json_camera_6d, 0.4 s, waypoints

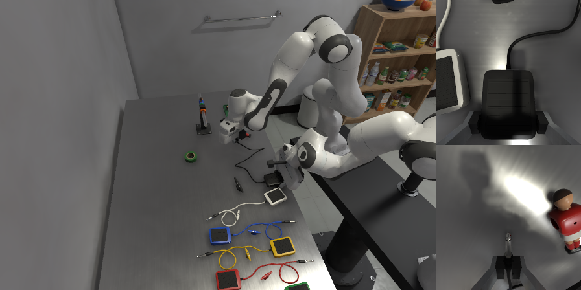R 93 -26 1392, 1 72 69, 75 -46 47, 9. L 274 147 1229, -44 70 56, -17 -68 72, 65. Camera 974, -1 -73 -69
{"right": {"position": [0.093, -0.026, 1.392], "rotation": [-0.658, -0.514, 0.551, 0.753, -0.462, 0.468], "gripper": 0.009}, "left": {"position": [0.274, 0.147, 1.229], "rotation": [-0.880, -0.227, -0.416, -0.165, -0.676, 0.718], "gripper": 0.065}}

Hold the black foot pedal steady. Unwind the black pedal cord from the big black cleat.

{"right": {"position": [0.092, -0.012, 1.404], "rotation": [-0.664, -0.509, 0.548, 0.748, -0.462, 0.477], "gripper": 0.000}, "left": {"position": [0.274, 0.146, 1.229], "rotation": [-0.881, -0.228, -0.415, -0.164, -0.676, 0.718], "gripper": 0.055}}
